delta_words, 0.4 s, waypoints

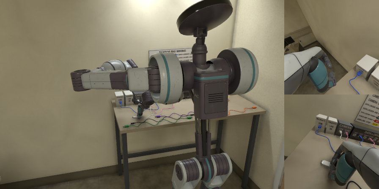R -47 818 1612, -26 97 0, 3 1 100, 0, tips 24 46 134, 28 65 135, 9 54 83. L -203 600 1674, 1 97 26, 100 1 -5, 4, tips 24 -41 133, 27 -76 136, 8 -54 93. Base. Camera 817, -1 36 93, 100 2 0

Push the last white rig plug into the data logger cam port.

R right 11 up 41 away 18 cw 6t501509496i502492496m500501496 L left 39 near 10 open 1t500501500i500500500m500500500 B500500500
